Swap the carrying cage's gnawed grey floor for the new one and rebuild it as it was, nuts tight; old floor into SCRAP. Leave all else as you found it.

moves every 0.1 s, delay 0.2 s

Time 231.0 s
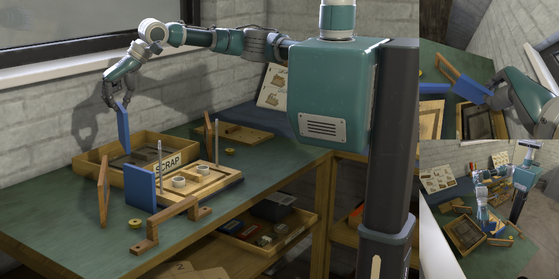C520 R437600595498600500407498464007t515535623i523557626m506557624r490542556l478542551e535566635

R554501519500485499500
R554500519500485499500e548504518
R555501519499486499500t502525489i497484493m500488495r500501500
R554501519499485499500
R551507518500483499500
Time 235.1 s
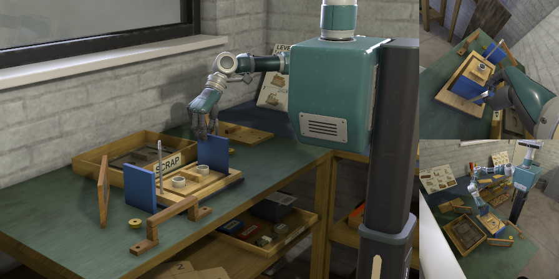C520 R493629616498600494435494424010t514533623i524557625m507558625r490543556l478542551e588581649

R500487498t500496500i500505500m500505500
R500479499t501491500i500511500m500510500r500498503l500498504
R500469499t501488501i500514500m500513500r500498506l500499503
R500463498t501492501m499510500r500498505l501498506
R499463497l501499504
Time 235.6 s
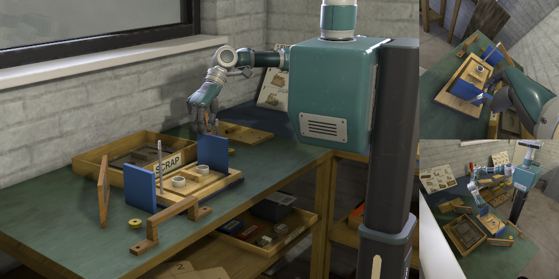C520 R493621616498600495435494424030t515524624i524569625m507569625r490541559l478540554e587579650

R498470496r500500502l501499504
R493482492r500500502e492493501
R487494486r500500502l500500502
R477503476r500500502
R470508469501499500500r500500502
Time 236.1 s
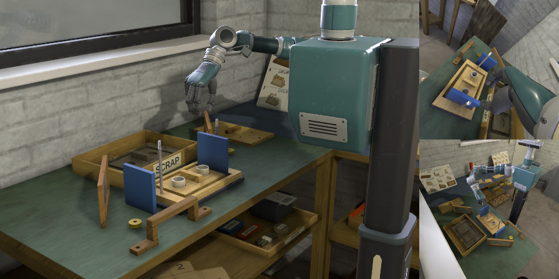C520 R490609613498600495435494424039t515520625i524574625m506574625r490540564l479539559e583575650

R464510463
R461511460502500500500e455505491
R461512459e451504487
R460511459501499500500e452504484
R461511460501499500500e451505480
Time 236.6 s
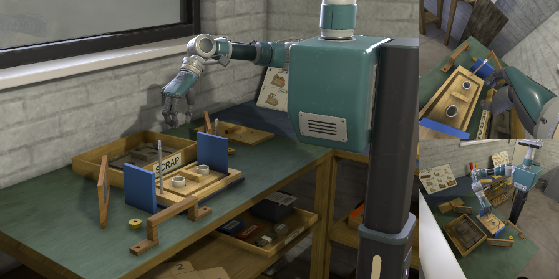C520 R472614595499600496435496424039t515520625i524574625m506574625r490540566l478539560e561578646

R460511460501499501500e452503477
R461512460501499501500
R463511461501499501500
R468510466
R475509473501500500500
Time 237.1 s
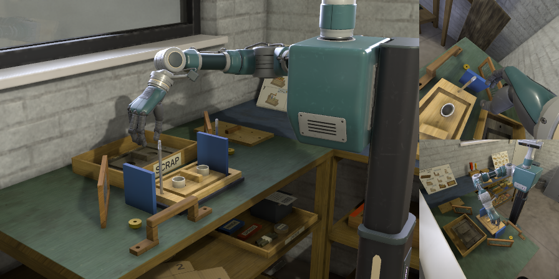C520 R451620576499600498437498422039t515520625i524574625m506574625r490540566l478539560e537580634

R484511483
R492513490
R498509496
R500503498
hold
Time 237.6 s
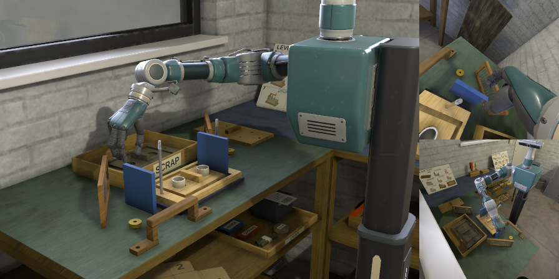C520 R443626568500600498437499422039t515520625i524574625m506574625r490540566l478539560e529582627

hold
hold
hold
R500509499t500506500i500495500m500495500
R500518499501499501500
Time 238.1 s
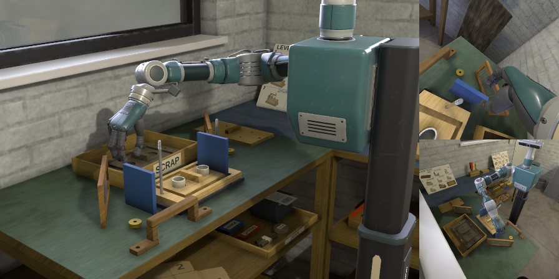C520 R443626568499600498437498422039t515520625i524574625m506574625r490540566l478539560e529582627

R501524499i500495500m500495500
R501521499t500504499i499498500m500498500
R501513499t501513497i499494499m500494498r500501498l500500498
Rt500504499i499498499m500498499r500501500l501500500
Rt501511497i499494498m500494498r500500498l501500498
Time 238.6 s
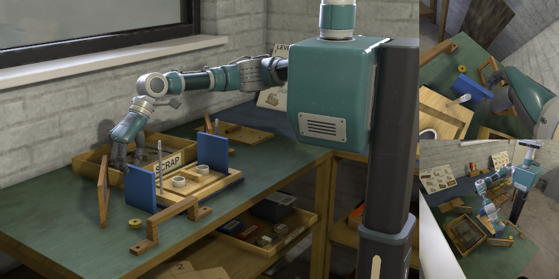C520 R443635568499600499438498422022t516530624i523567625m506567625r490540565l478539559e530587626

Rt499493502i501502501m500502502r500500502l500500501
Rm500502501
Rt499495502i501502501m500500501l500500501
Rt500504500i500495500m500495500
R500500499t500506500
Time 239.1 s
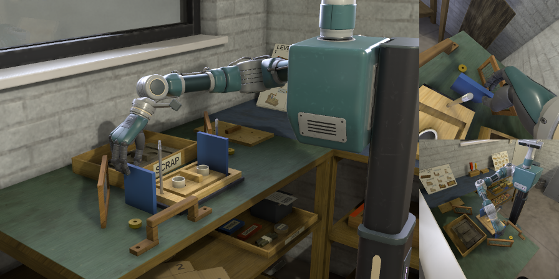C520 R443635568498600499438498422023t515528625i524566625m506566625r490541566l478539560e530587626

Rt500505500i500495500m500495500
R500501498t500504500i500495500m500495500
Rt500504500i500495500m500495500
Rt500505498i499498499m500498499r500500499
Rt501517494i498494498m499494497r500500497l500500498
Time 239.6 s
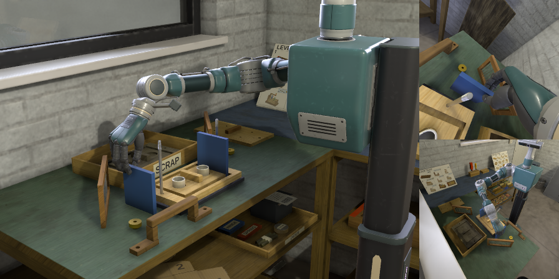C520 R443635568498600499438498422010t515534625i524559626m506559626r490541566l479539560e530588626

Rt503527488i498490495m499490494l501500497
Rt504528487i498487494m499487493r500500497
Ri498486494m499486493r500500497l501501497
R501498499500501500500t503527488r500500497
R501493499r500500497l500500498e498493501
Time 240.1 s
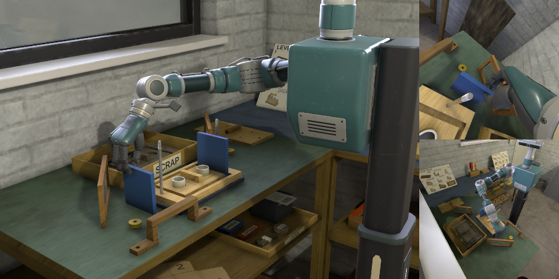C520 R443635568498600499438498422007t515537624i524559625m506559625r490541562l479539556e530588626

R500486499r500500497l500500498
R500477498
R500470498r500501497l500501498
R500459499
R500451498
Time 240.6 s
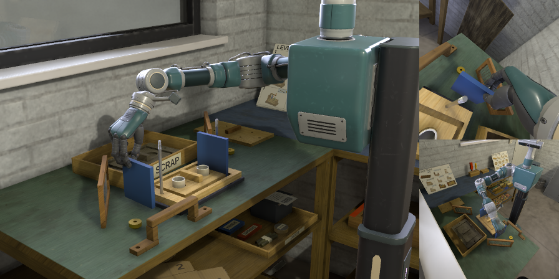C520 R443627568498600499437498422007t515537624i524559625m505558625r490541558l479540553e529583627

R501446498r499501499l500501499e494472501
R501445498500500499500e493470499
R500445498e493471497
R501445499r500501499e495472497
R506448502
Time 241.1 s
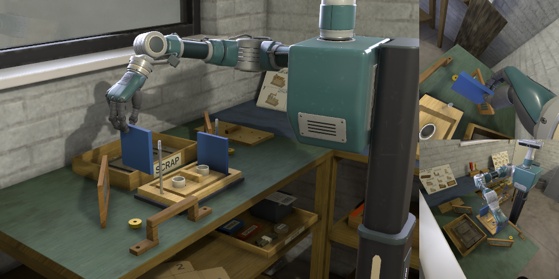C520 R443601568499600499437499422007t515537624i524559625m505558625r490542557l478541551e527569628

R514454507
R528470515500499500500
R539489521
R539511522500499501500e537511528
R531528517
